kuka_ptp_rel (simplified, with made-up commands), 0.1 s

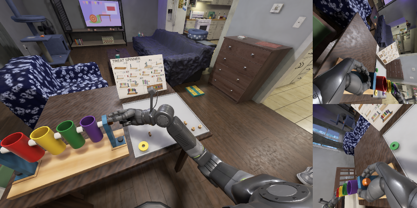R joints 29 20 -24 119 55 -61 102, 468 21 219, -1 100 0, 84 1 -55, 39, tips 17 21 125, 24 73 126, 7 77 126, -10 40 66, -21 39 59. L joints 14 77 -13 80 148 -64 33, 462 402 200, 1 -100 0, -82 -1 57, 16, tips 16 -32 124, 24 -62 125, 6 -63 125, -10 -43 56, -22 -42 51. Torso joints 235. Base. Head -21 37. Camera 120 -30 580, 69 -29 -67, -36 -93 4

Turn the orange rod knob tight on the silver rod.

R: PTP_REL {A1 -1.60, A2 0.58, A3 -0.14, A4 0.48, A5 0.06, A6 1.29, A7 -1.40}
R: GRIP(37.0)
L: GRIP(0.7)
L: SET_thumb({thumb_x -1.6, thumb_y 6.1, thumb_z 4.1})
L: SET_index({index_x 0.4, index_y -3.6, index_z 1.9})
L: SET_middle({middle_x 0.3, middle_y -3.0, middle_z 1.9})
